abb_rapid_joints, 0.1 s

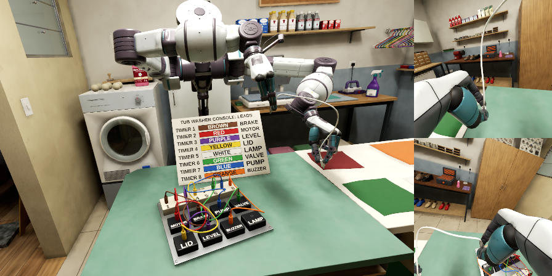R joints 122 16 -93 96 64 -83 109, 752 155 370, 10 26 -96, 93 -36 0, 0, tips 22 43 153, 24 69 155, 9 56 79. L joints 93 71 -91 116 23 -54 110, 742 357 147, 39 -25 -88, -82 -53 -21, 0, tips 20 -44 152, 24 -71 154, 9 -56 79. Torso joints 513. Base. Camera 1442 -127 536, -93 8 -35, 11 99 -7
T_ROB_R: MoveAbsJ [122.5,15.9,-93.4,96.2,63.8,-83.4,108.8], vmax, fine, tool0;
T_ROB_R: g_MoveTo 0.0;
T_ROB_R: Set_thumb [21.7,42.6,152.6];
T_ROB_R: Set_index [24.4,69.4,154.6];
T_ROB_R: Set_middle [8.6,55.8,79.0];
T_ROB_L: MoveAbsJ [92.8,71.0,-91.5,115.7,23.2,-54.2,109.6], vmax, fine, tool0;
T_ROB_L: g_MoveTo 0.0;
T_ROB_L: Set_thumb [20.5,-44.4,152.0];
T_ROB_L: Set_index [24.3,-71.2,154.1];
T_ROB_L: Set_middle [8.8,-55.6,79.0];
Set_torso [512.8];
Set_base [0.0,0.0,0.0];

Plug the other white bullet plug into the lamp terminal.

T_ROB_R: MoveAbsJ [120.3,24.3,-92.9,100.8,62.1,-76.9,105.0], vmax, fine, tool0;
T_ROB_R: Set_thumb [25.0,61.7,146.4];
T_ROB_R: Set_index [27.3,51.1,147.8];
T_ROB_R: Set_middle [8.6,54.9,79.5];
T_ROB_L: MoveAbsJ [96.5,68.8,-90.0,115.8,30.6,-56.1,105.1], vmax, fine, tool0;
T_ROB_L: Set_thumb [24.2,-61.4,146.1];
T_ROB_L: Set_index [27.2,-53.7,147.4];
T_ROB_L: Set_middle [8.8,-54.7,79.5];
Set_base [0.0,-0.1,0.0];
